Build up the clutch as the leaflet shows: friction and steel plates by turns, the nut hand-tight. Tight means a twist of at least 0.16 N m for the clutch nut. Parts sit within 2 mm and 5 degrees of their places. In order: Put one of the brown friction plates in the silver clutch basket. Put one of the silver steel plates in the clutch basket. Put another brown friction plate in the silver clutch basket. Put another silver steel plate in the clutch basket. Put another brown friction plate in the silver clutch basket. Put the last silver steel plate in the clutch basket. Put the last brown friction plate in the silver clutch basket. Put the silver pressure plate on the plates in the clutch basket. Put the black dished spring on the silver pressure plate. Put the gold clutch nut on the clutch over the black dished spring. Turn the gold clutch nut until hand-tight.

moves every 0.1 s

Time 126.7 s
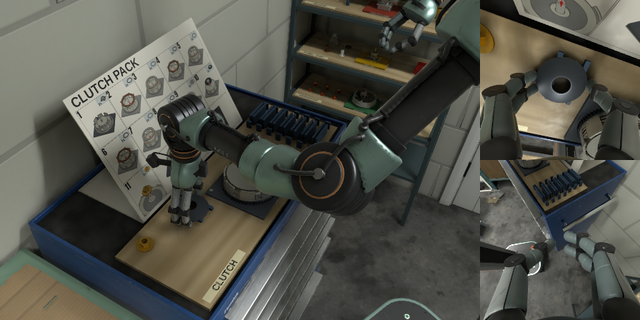C542 R602645524438571466452500588012t500485645i512514647m488514646e685629484 L476682413499600498527502596075t500549645i512457647m488458647e535612362

Lt500491500
Lt500492500m500506500
hold
L501499499
L501496499
L502490500
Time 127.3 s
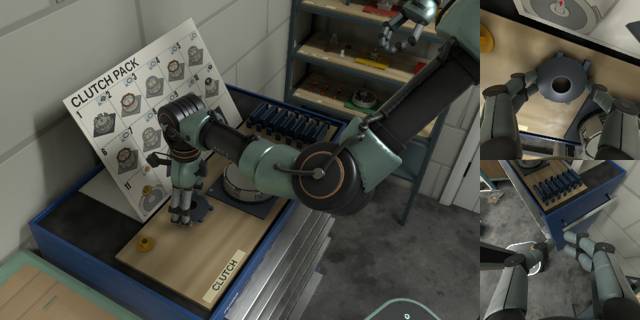C542 R602645524438571466452500588012t500485645i512514647m488514646e685629484 L476681413499600498527502596074t500549645i512458647m488458647e535612362

L503483501
L511473505
L520464510
L533462518
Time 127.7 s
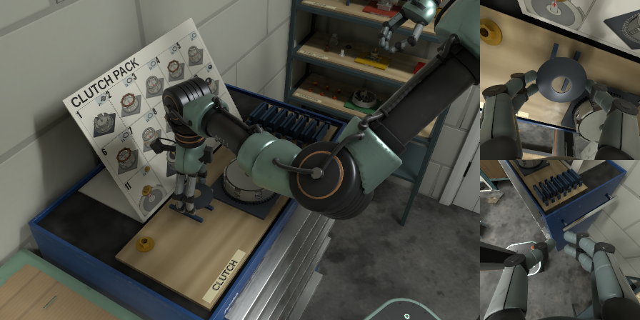C542 R602645524438571466452500588012t500485645i512514647m488514646e685629484 L479672415499600498527502596074t500549645i512458647m488458647e534609358

L544465524
L551476528
L552487529
L544496525
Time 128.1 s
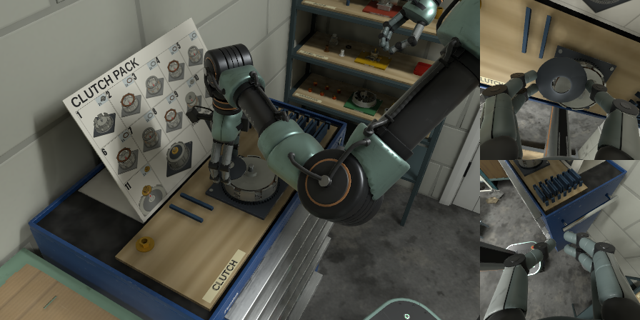C542 R602645524438571466452500588012t500485645i512514647m488514646e685629484 L498662426498600498527503596074t500548645i512458647m488458647e539614359

L534499520
L521504512
L512510505
L504513500500500499500
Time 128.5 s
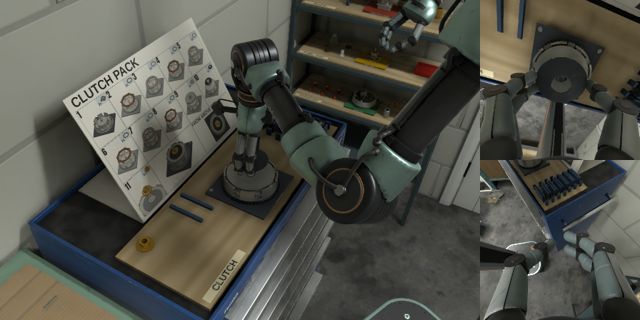C542 R602645524438571466452500588012t500485645i512514647m488514646e685629484 L508664432499600498527503596074t500548645i512458647m488458647e546621364

L502512499
L500510499
L501508500
hold
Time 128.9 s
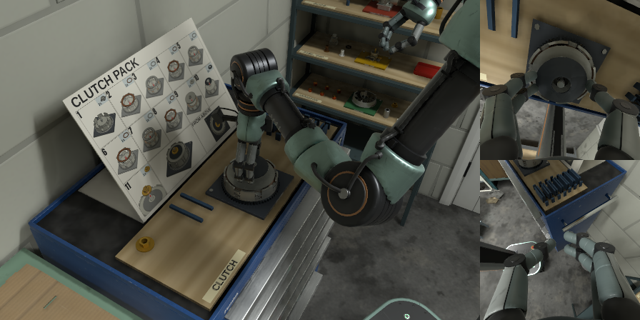C542 R602645524438571466452500588012t500485645i512514647m488514646e685629484 L508669432500600498527502596074t500548645i512458647m488458647e548623365

hold
L501499499
hold
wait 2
L501500499
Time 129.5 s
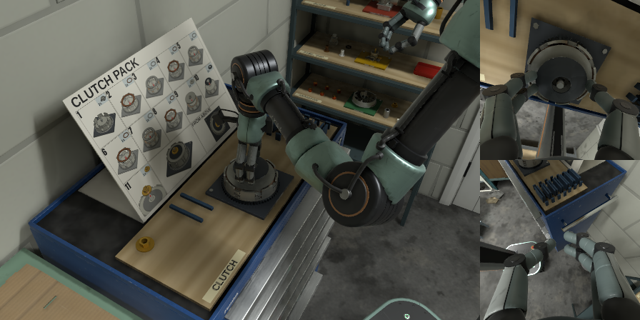C542 R602645524438571466452500588012t500485645i512514647m488514646e685629484 L508669432500600498527502596074t500548645i512458647m488458647e549623365

L501501499
L501502498
L501502498
L500501498
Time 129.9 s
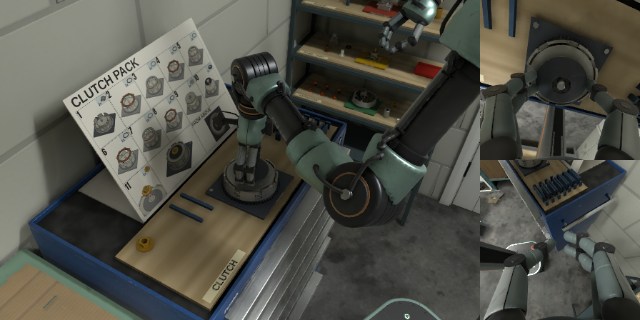C542 R602645524438571466452500588012t500485645i512514647m488514646e685629484 L508670432500600498527502596074t500548645i512458647m488458647e549623365

L501500499
hold
Lt500494500i500504499m500505499
L501499499t500498500i500502500m500502500
Lt500501500i500499500m500499500
Lt500502500i500498500m500498500
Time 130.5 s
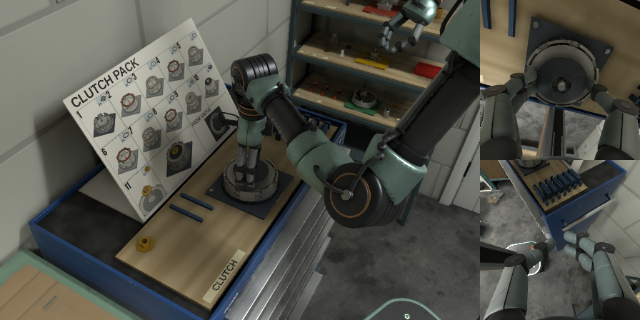C542 R602645524438571466452500588012t500485645i512514647m488514646e685629484 L508671431500600498527502596075t500549645i512457647m488458647e549623365

Lt500503500i500496500m500496500
Lt500504500i500494500m500494500
Li500493500m500492500
hold
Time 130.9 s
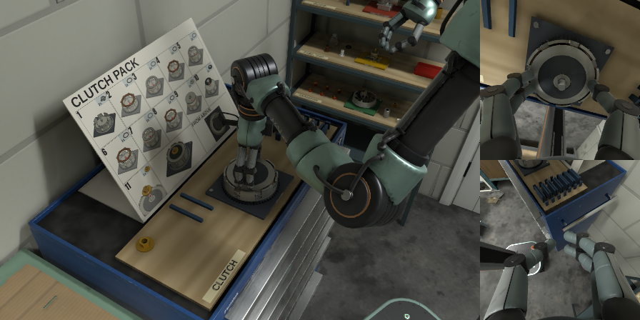C542 R602645524438571466452500588012t500485645i512514647m488514646e685629484 L508671431500600498527502596085t500553645i512451647m488452647e549623365

Li500497500
Lt500499500i500498500
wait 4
L501497500
L501491500
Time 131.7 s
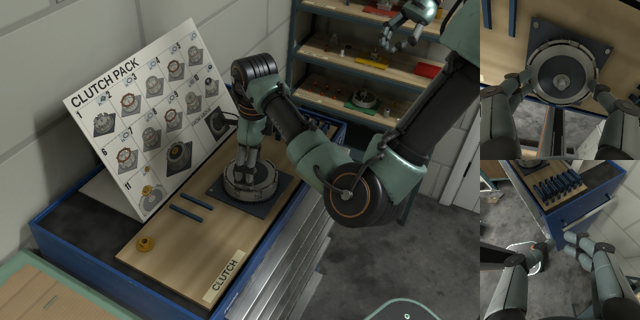C542 R602645524438571466452500588012t500485645i512514647m488514646e685629484 L508670432500600498527502596087t500553645i512448647m488449647e549623365

L501484499
L501482499
L501485499
L501491499
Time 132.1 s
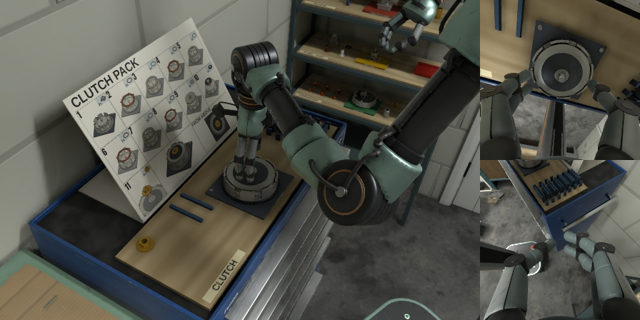C542 R602645524438571466452500588012t500485645i512514647m488514646e685629484 L508664431499600498527502596087t500553645i512448647m488449647e546621364

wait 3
Lt500502500i500499500m500498500
Lt500507502i500493501m500493501
Lt500514502i500486501m500486501
Lt500517501i500482500m500485501
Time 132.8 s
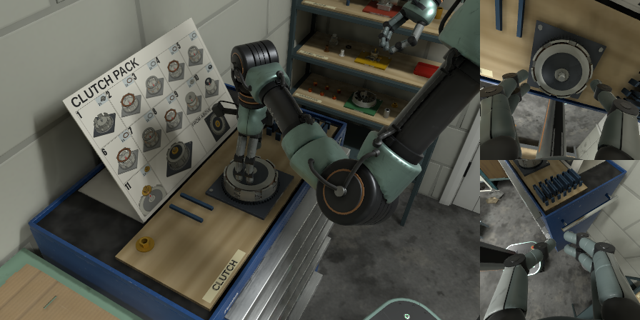C542 R602645524438571466452500588012t500485645i512514647m488514646e685629484 L508664431500600498527502596102t500560647i512441648m488441648e546621364

Lt500515498i500486499m500485499
Li500492499
Lt500504499
hold
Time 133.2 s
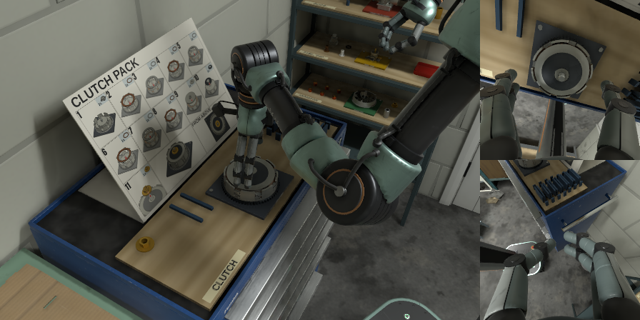C542 R602645524438571466452500588012t500485645i512514647m488514646e685629484 L508664431500600498527502596126t500574646i512427647m488427647e546621364

hold
L495495495501505500500t500490500i500508500m500508500
L487491489501512500500t500488500i500512500m500512500
L474492479501519500500t500489499i500511499m500511499
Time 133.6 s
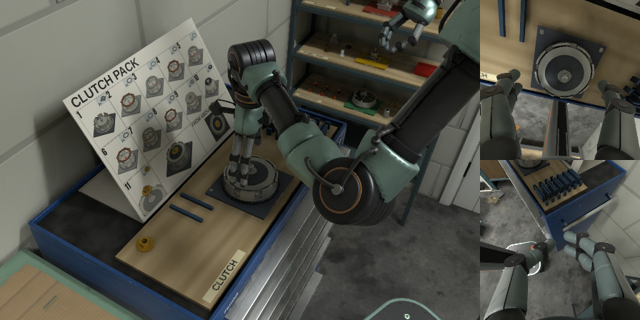C542 R603645524438571466452500588012t500485645i512514647m488514646e685629484 L506662430499600499535502594116t500567646i512434647m488434647e543618361

L464497470501522500500t500492499i500510499m500511499
L455499463501517499500t500493500i500511500m500511500
L452499461501509499500t500494500i500512500m500513500
L449498460501504500500t500494500i500512500m500513499
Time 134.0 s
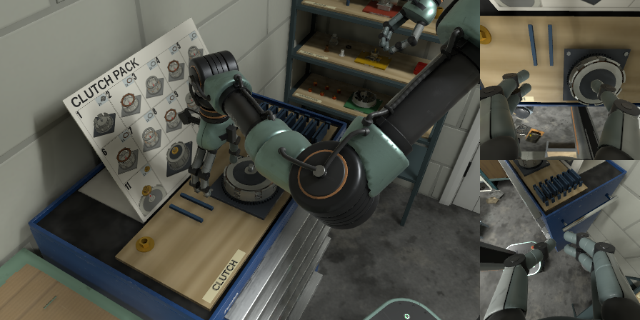C542 R602645524438571466452500588012t500485645i512514647m488514646e685629484 L488662416500600500556500583093t500557646i512447647m488448647e532602350

L451498461t500493500i500512496m500512495
L450499460t500493500i500512491m500513489
L451501461t500492500i500513485m500513486
L455509464t500491496i500511488m500511489
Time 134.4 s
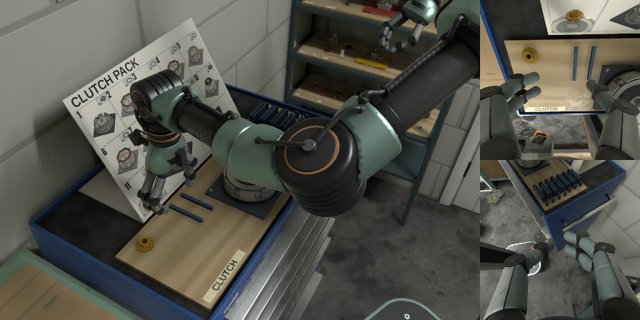C542 R602645524438571466452500588012t500485645i512514647m488514646e685629484 L467662400501600501557499582067t500549646i512464638m488466636e526593348

L461519468t500490493i500510493m500510495
L474529478t500490489i500510498m500509498
L486532488t500488487i500506499m500506499
L496527495t500490491i500505500
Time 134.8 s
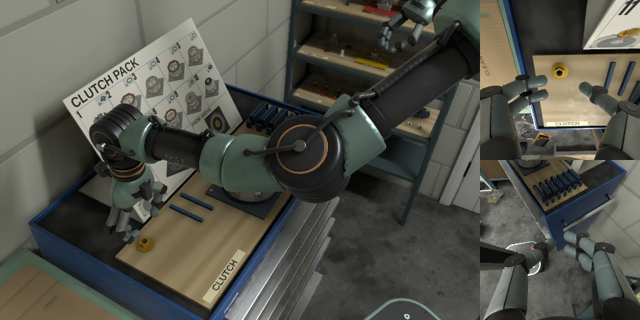C542 R602645524438571466452500588012t500485645i512514647m488514646e685629484 L454672390501600501557499582042t500535634i512476631m488477631e525598358

L501517500t500492495i500502500
L503508501t500494499m500501500
Lt500495500
Lt500496500
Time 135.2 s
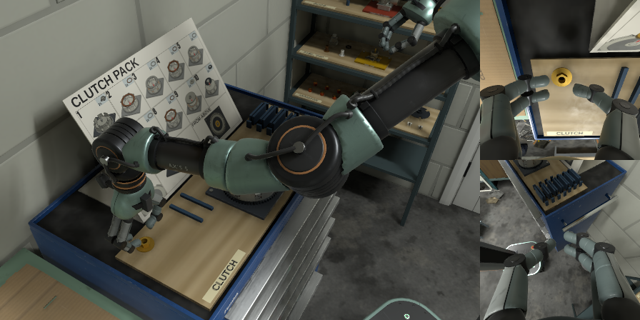C542 R602645524438571466452500588012t500485645i512514647m488514646e685629484 L454678390500600500557500582031t500526630i512478631m488478630e526601361

hold
hold
L502501500
L503505500
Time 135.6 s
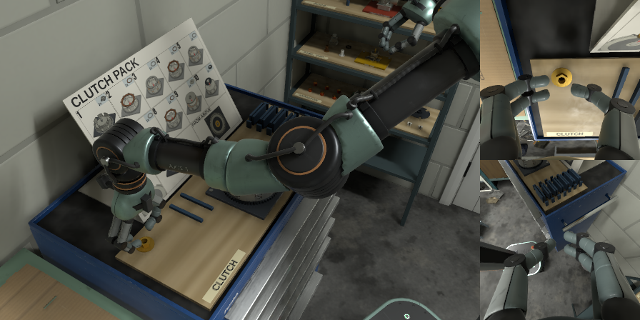C542 R602645524438571466452500588012t500485645i512514647m488514646e685629484 L454678390500600500557500582029t500524630i512478631m488478630e526601361

L503511500
L502514500
L501512500
L501508500
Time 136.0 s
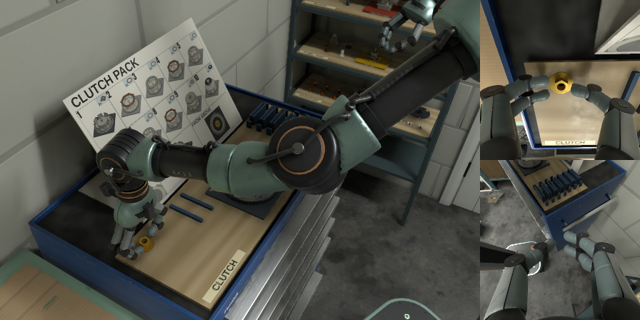C542 R602645524438571466452500588012t500485645i512514647m488514646e685629484 L454684390500600500557499582029t500524630i512478631m488478630e526603364

hold
hold
L502498499
hold
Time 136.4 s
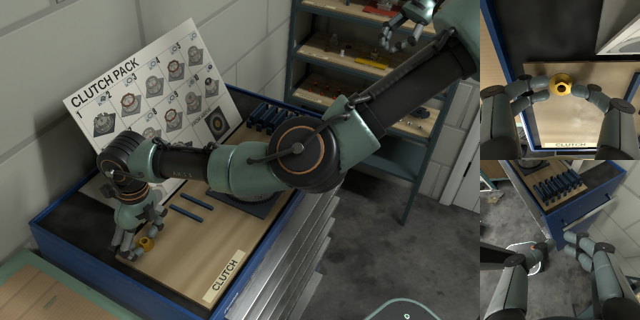C542 R602645524438571466452500588012t500485645i512514647m488514646e685629484 L454685390500600500557500582029t500524630i512478631m488478630e526603365

hold
Lt500497500i500504500m500504500
Lt500496500i500505500m500505500
Lt500496500i500505500
Lt500496500i500505500m500505500
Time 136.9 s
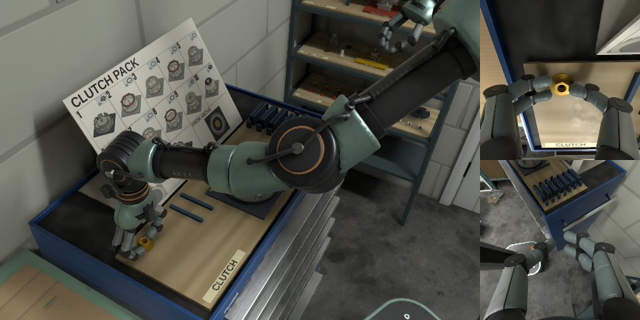C542 R602645524438571466452500588012t500485645i512514647m488514646e685629484 L454685390500600500557500582021t500520630i512482631m488482630e526603365

Li500505500m500505500
Lt500497500i500505500m500505500
Lt500496500i500505500m500505500
Lt500501500i500505500m500505501
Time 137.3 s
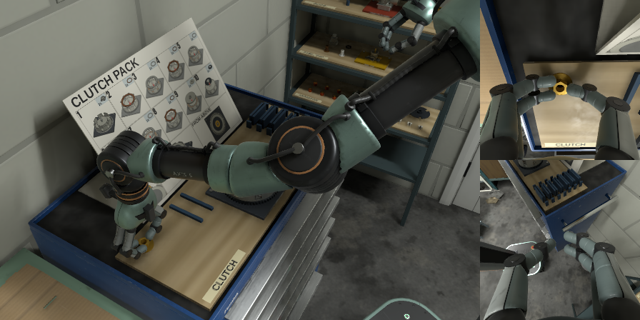C542 R602645524438571466452500588012t500485645i512514647m488514646e685629484 L454684390500600500557500582013t500517630i512488631m488488631e526603365

Lt500500499i500501499m500500499
Lt500497497i500502498m500501498
Lt500494497i500502498m500502498
Li500503498
Lt500495498i500504498m500504499
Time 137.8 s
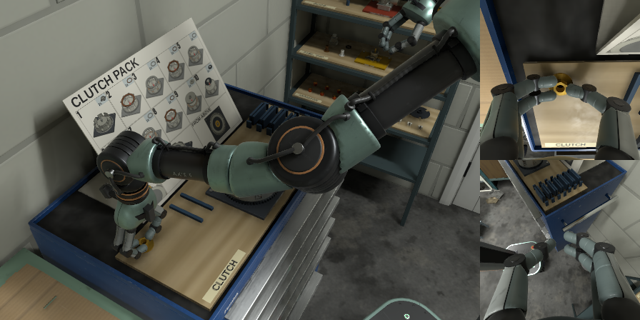C542 R602645524438571466452500588012t500485645i512514647m488514646e685629484 L454684390500600500557500582012t500517629i512488631m488488630e526603365

L502498500t500495498i500505498
L502493500
L503485501500498500500m500505498
L508472505500492501500
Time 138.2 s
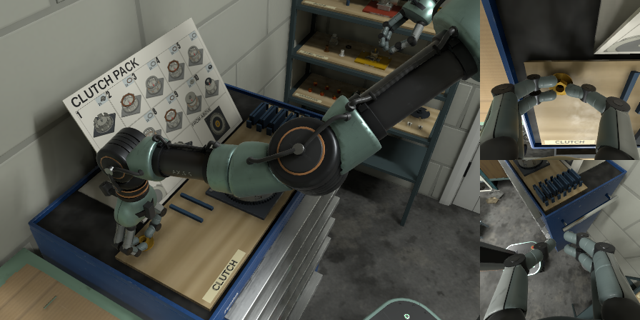C542 R602645524438571466452500588012t500485645i512514647m488514646e685629484 L454682390500600500556500583011t500516629i512488631m488488631e526603363

L517463512500485500500
L528462519500477500500
L537465526500471500500
L544475531500468499500
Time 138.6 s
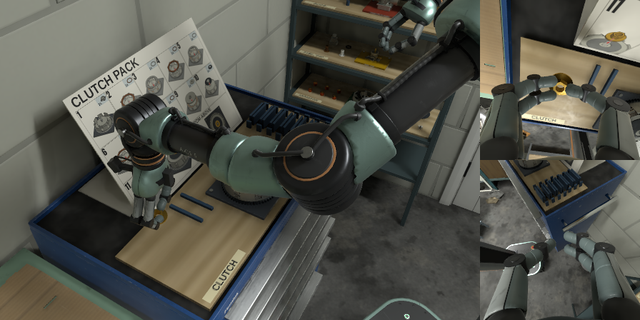C542 R602645524438571466452500588012t500485645i512514647m488514646e685629484 L464668397499600500530501596011t500516629i512488631m488488631e528597350

L548484536501466499500
L549493537501472499500
L550497538501481499500
L550498538500490500500
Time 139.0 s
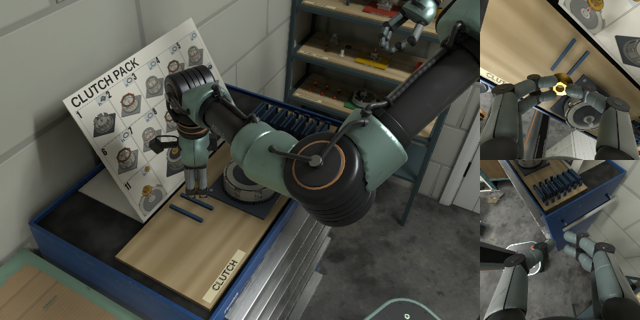C542 R602645524438571466452500588012t500485645i512514647m488514646e685629484 L483664412500600500491500600011t500516629i512488631m488488631e531600348

L551498538500496500500
L548499536
L542500532
L533502525
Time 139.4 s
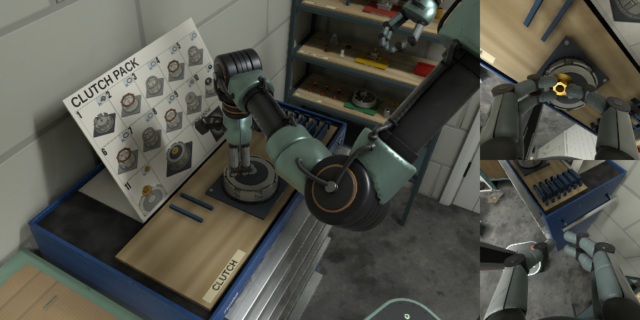C542 R602645524438571466452500588012t500485645i512514647m488514646e685629484 L503664427499600500488500599011t500516629i512488631m488488631e541615358

L522505515
L512505508
hold
hold
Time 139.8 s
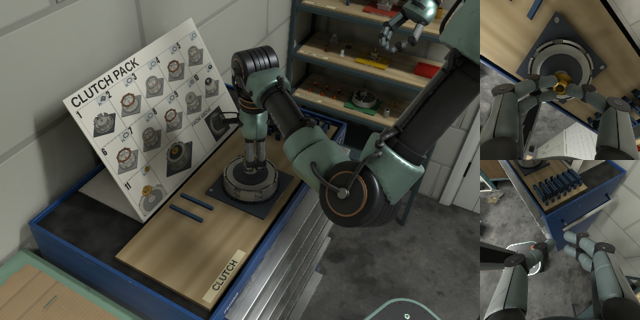C542 R602645524438571466452500588012t500485645i512514647m488514646e685629484 L509666432500600500488500599011t500516629i512488631m488488631e547621363

Lt500496499i500505497m500505496
hold
hold
hold
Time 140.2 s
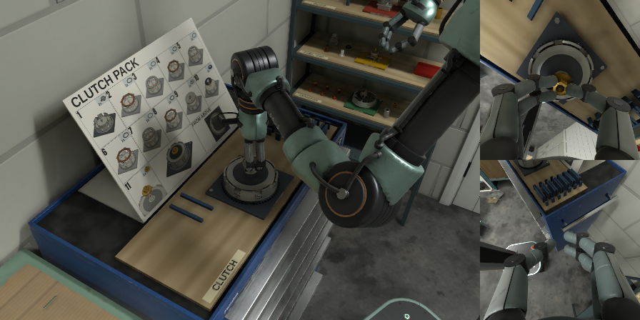C542 R602645524438571466452500588012t500485645i512514647m488514646e685629484 L508666432500600500488500599011t500516629i512488631m488488630e547621363

L501499499499500500500
L501500499498500500500
L501501500497500499500
L501502501496500499500
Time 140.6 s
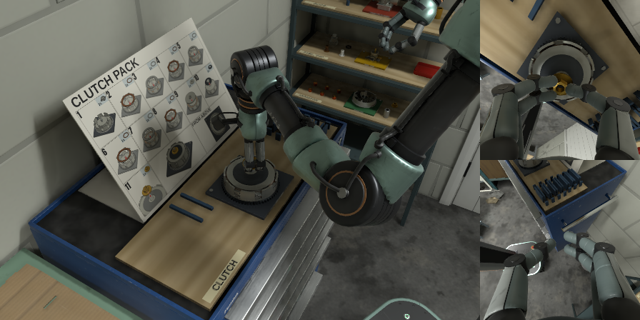C542 R602645524438571466452500588012t500485645i512514647m488514646e685629484 L509667432500600497488503599011t500516629i512488631m488488630e547622365

L501501501496500500500
L501501500497500500500
L501502499
L501502499
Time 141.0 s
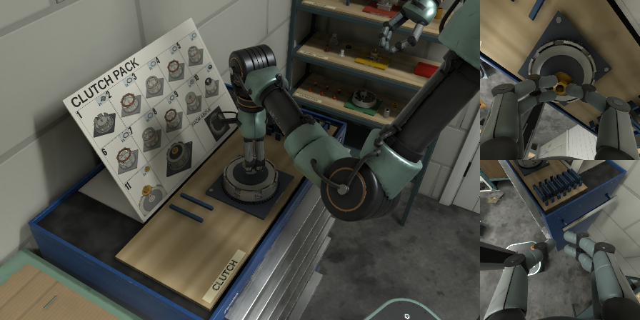C542 R602645524438571466452500588012t500485645i512514647m488514646e685629484 L508668432501600493488507599011t500516629i512488631m488488630e549624369

L501503499
L501504499
L501504499
L501503499
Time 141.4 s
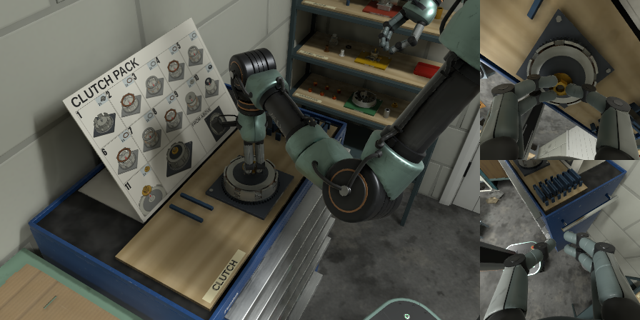C542 R602645524438571466452500588012t500485645i512514647m488514646e685629484 L508670432501600493488507599011t500516629i512488631m488488630e550624369

hold
hold
hold
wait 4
L500499499500509500500
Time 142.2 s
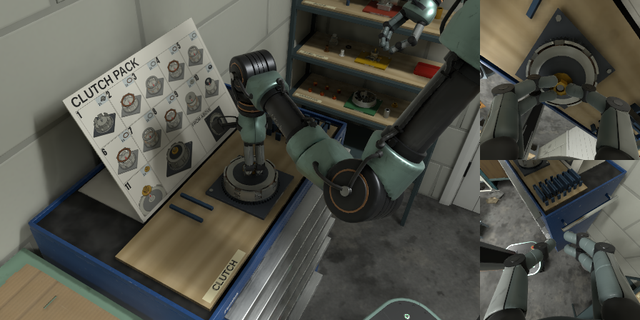C542 R602645524438571466452500588012t500485645i512514647m488514646e685629484 L508670432501600493488507599011t500516629i512489631m488488630e550624369

L500499499500520500500
L500499499500536500500
L500499499500550500500
L500499499500557500500
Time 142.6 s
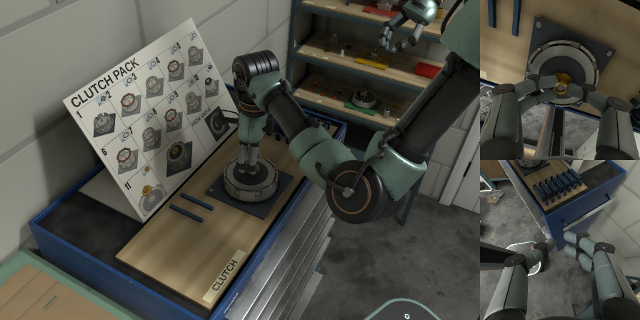C542 R603645524438571466452500588012t500485645i512514647m488514646e685629484 L508670432497600493534507594011t500516629i512489631m488488630e551625369

L500499499500558500500
L500499500500559500500
L500499500500560500500
L500499500500560500500
